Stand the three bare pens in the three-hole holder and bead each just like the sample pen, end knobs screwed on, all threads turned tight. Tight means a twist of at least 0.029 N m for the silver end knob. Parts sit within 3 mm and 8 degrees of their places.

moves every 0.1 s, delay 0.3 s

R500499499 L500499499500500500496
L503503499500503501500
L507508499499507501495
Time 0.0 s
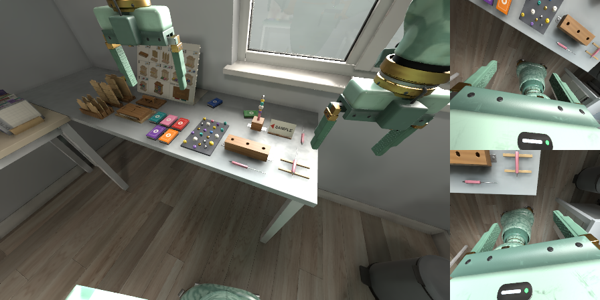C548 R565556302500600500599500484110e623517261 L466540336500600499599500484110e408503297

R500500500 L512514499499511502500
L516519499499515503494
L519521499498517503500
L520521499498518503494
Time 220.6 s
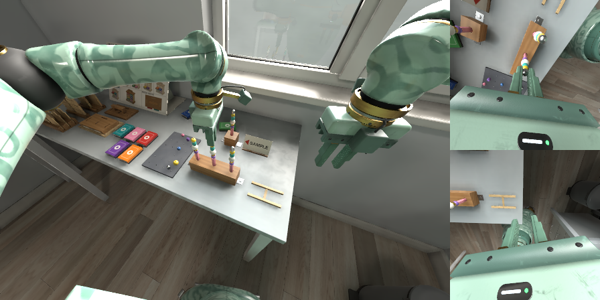C548 R561568301500600500599500484027e621509260 L494580330500600500468500405012e424526312

L500500499501553500500
L500499499501553501500
L500499500501553501500e505520501
L500500500500553501500
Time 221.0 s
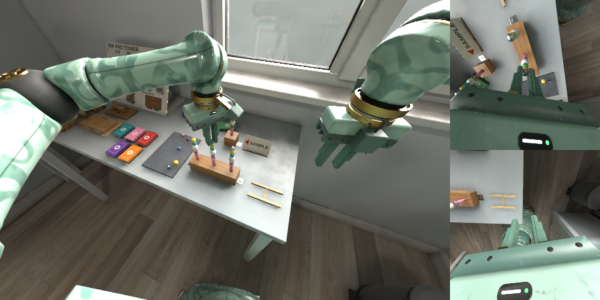C548 R561568301500600500599500484027e621509260 L494580330500600500410500457012e424534312

L500500499500552501500
L500500499500553500500
L500500499500553500500e502507500
L500500500501553500500e500502500
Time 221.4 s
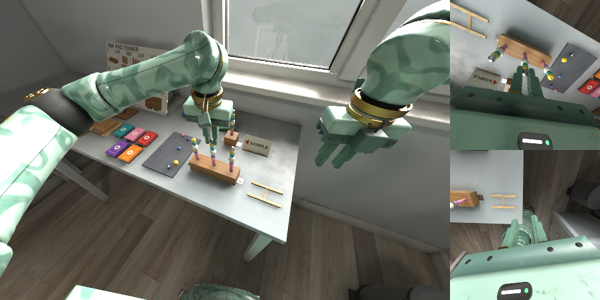C548 R561568301500600500599500484027e621509260 L494580330500600500406500535012e426542313

L499500500501553500500e500500500
L499499499500553501500e500501500
L500499499500550501511
L500500500500531500500
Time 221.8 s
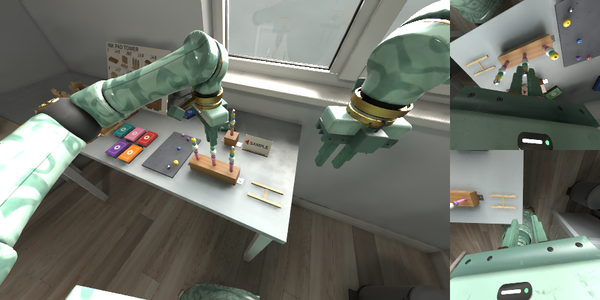C548 R561568301500600500599500484027e621509260 L494580330500600500459500591011e427546313

hold
hold
L500499499500496500500
L500499499500478500500
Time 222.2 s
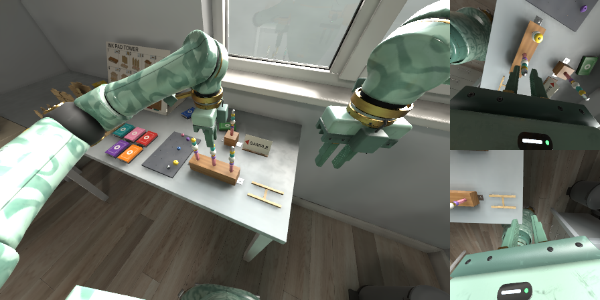C548 R561568301500600500599500484027e621509260 L494580330500600500525500597022e428549312

L500499499500458500500
L500499499500449500500
L500499499500447500500
L500499500500447499500
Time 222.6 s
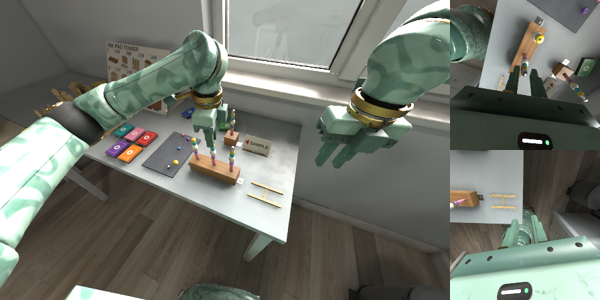C548 R561568301500600500599500484027e621509260 L494580330500600500512500599022e428547313

L500499500500447499500
L500499499500447500500
L500499499500447500500
L500499500500447499500
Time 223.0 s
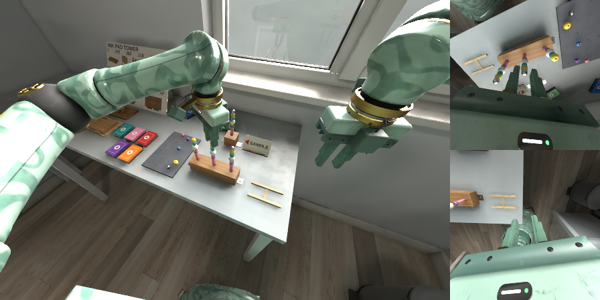C548 R561568301500600500599500484027e621509260 L494580330500600500438500579022e425538313

L500499500500448499500
L500499499500447500500
L500499499500447500500
L500499499500448499500
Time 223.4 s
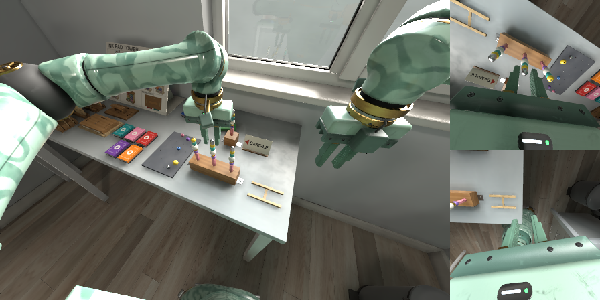C548 R561568301500600500599500484027e621509260 L494580330500600500401500511022e424530312

L500500499500447499500
L499500499499447500500
L500499500499447500500
L500499500500448499500
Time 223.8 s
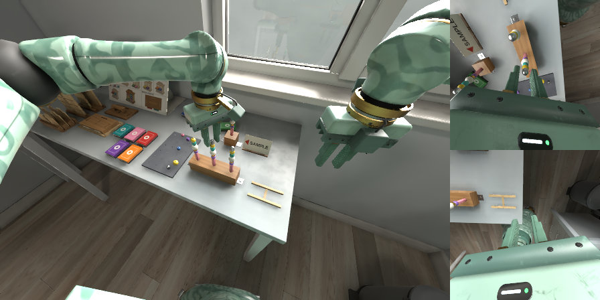C548 R561568301500600500599500484027e621509260 L494580330500600500429500429022e424520310

L500499499500448499500
L500499499500448500500
L500499499500447500500
L500499499500447499500
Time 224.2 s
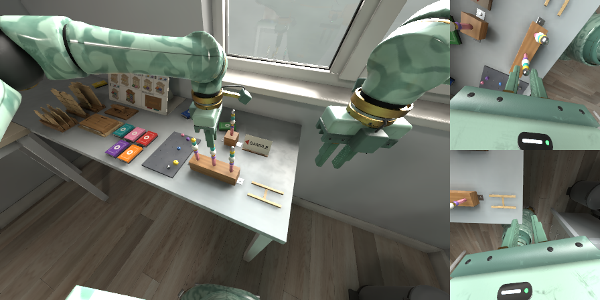C548 R561568301500600500599500484027e621509260 L494580330500600500502500400022e426512308

L500499499500447499500
L500499500499448500500
L500499500499447500500e508485494
L500499500500447499500e503491496
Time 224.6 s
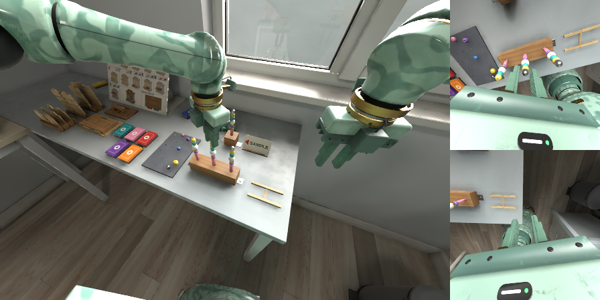C548 R561568301500600500599500484027e621509260 L494580330500600500566500425022e428506306

L499499499500448499500e500498499
L499500499500447500500e499502501
L500500500500451500500e500502501
L500500500500469500500e499502501
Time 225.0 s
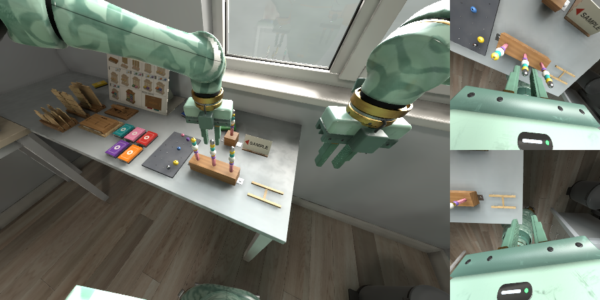C548 R561568301500600500599500484027e621509260 L494580330500600500600500504022e431501304

L500499499
hold
hold
L500500499500500500485
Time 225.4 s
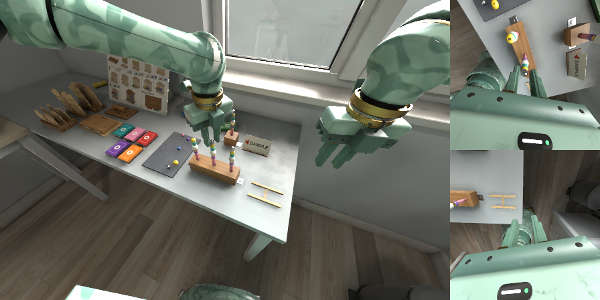C548 R561568301500600500599500484027e621509260 L494580330500600500583500556022e431501304

L500499498500504500500
L500499498500522500500
L500500499500542500500
L500500500500551500496
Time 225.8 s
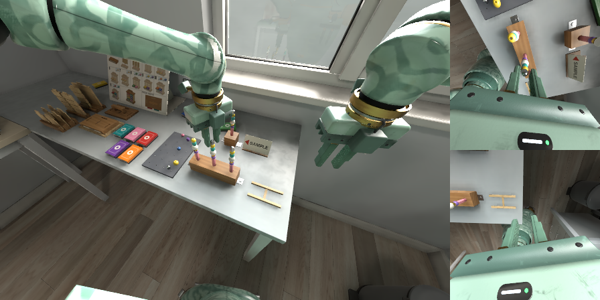C548 R561568301500600500599500484027e621509260 L494580330500600500582500558012e431501305

L500500500500552500500
L500500500501552500500
L500499500501553500500
L500499499500553501500
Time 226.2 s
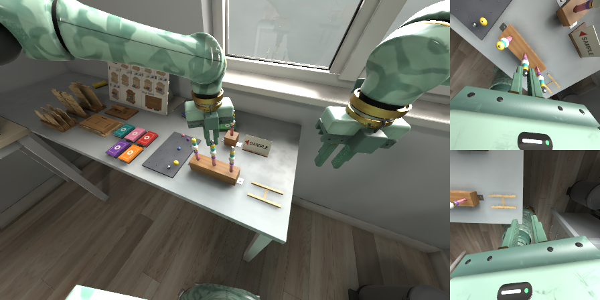C548 R561568301500600500599500484027e621509260 L494580330500600500600500509011e428507307

L500500499500553501500
L500500500500552500500
L499500500500553500500
L499500500501553500500
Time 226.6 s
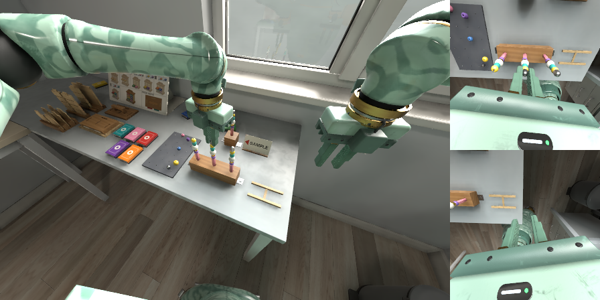C548 R561568301500600500599500484027e621509260 L494580330500600500569500428011e425517310

L500500499501553500500
L500500499501552501500
L500500500501553501500
L500499500501553501500
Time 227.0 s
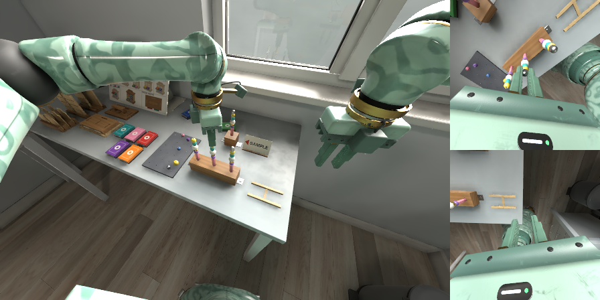C548 R561568301500600500599500484027e621509260 L494580330500600500497500400011e424526311

L500499499500552500500
L500500499500552500500
L500500500501553500500
L500500500501553500500e504521501
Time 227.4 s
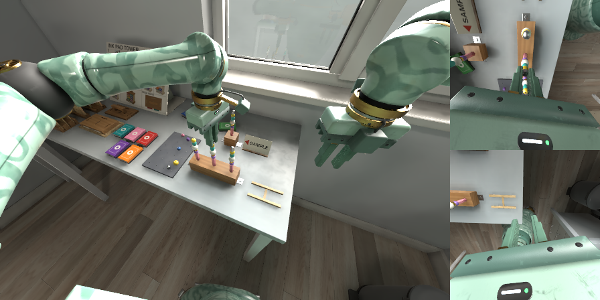C548 R561568301500600500599500484027e621509260 L494580330500600500426500433011e425533312

L500500499500553501500
L500500499500553501500
L500500500501552500500
L499500500501552500500
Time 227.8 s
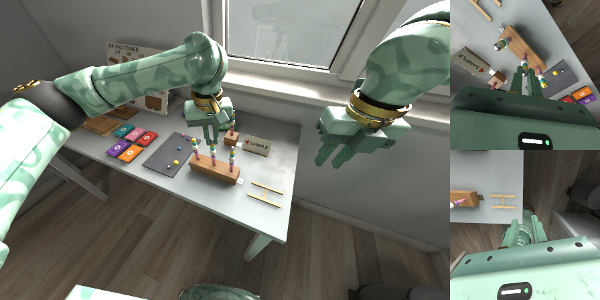C548 R561568301500600500599500484027e621509260 L494580330500600500400500506011e426541313

L499500499500553501500e502507500
L500500499500553501500e500499501
L500499500500553500500e500499500
L500499500500552500500e501503500
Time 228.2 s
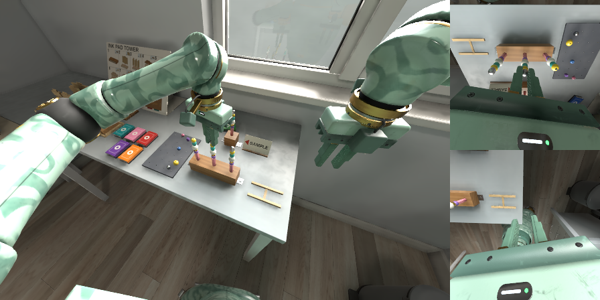C548 R561568301500600500599500484027e621509260 L494580330500600500434500575011e428547313

L500499499501549500511
L500500500501531500500
hold
hold
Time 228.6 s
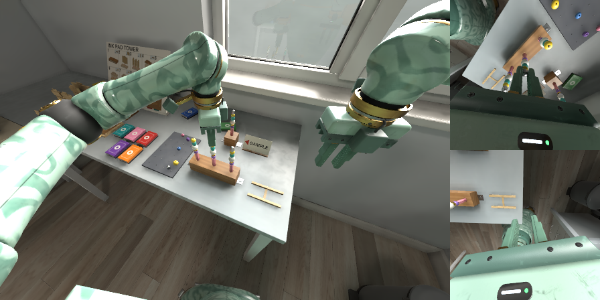C548 R561568301500600500599500484027e621509260 L494580330500600500507500600011e428548313

L500499499500500500500
hold
L500499499500496500500
L499499499500478500500
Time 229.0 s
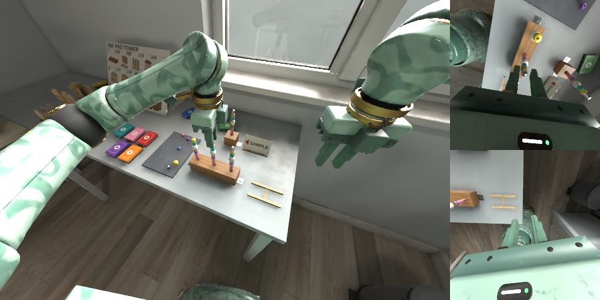C548 R561568301500600500599500484027e621509260 L494580330500600500525500597022e428549312

L499499499500458500500
L500500500500448500500
L500500500500447500500
L500499499500447499500
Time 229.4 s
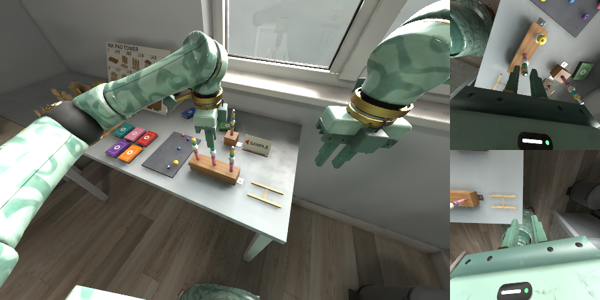C548 R561568301500600500599500484027e621509260 L494580330500600500503500600022e428548312

L500499499500447499500
L500499499500448499500
L500499499500447499500
L500499499499447500500
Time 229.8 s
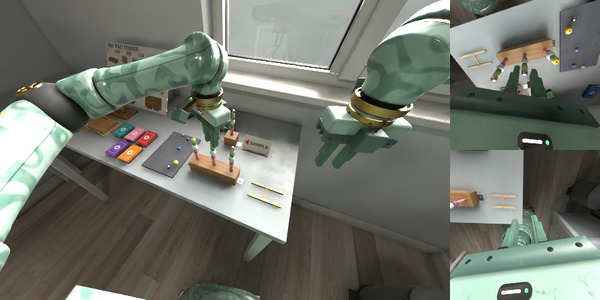C548 R561568301500600500599500484027e621509260 L494580330500600500430500572022e425539313

L500499500499447500500
L500499500500448500500
L500499499500448499500
L500499499500448499500
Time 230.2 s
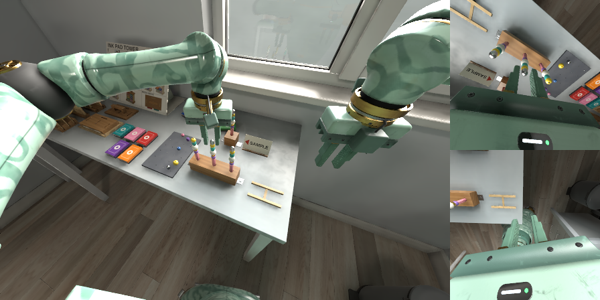C548 R561568301500600500599500484027e621509260 L494580330500600500400500490022e424528312

L500499499500447500500
L500499499500447500500
L500499499500447500500
L500499500500447499500
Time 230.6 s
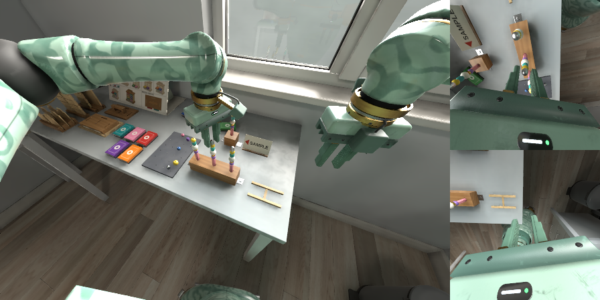C548 R561568301500600500599500484027e621509260 L494580330500600500437500422022e425521310

L500499500500447499500
L500499499499447499500
L500499499499447500500
L500499499500448500500
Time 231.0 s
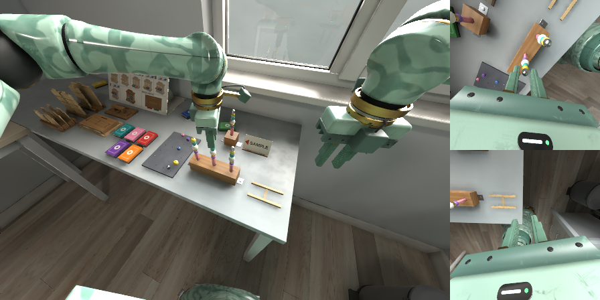C548 R561568301500600500599500484027e621509260 L494580330500600500512500401022e426513309

L500499499500448500500
L500499499500448499500
L499499500500447499500
L499500500500447500500e506490496
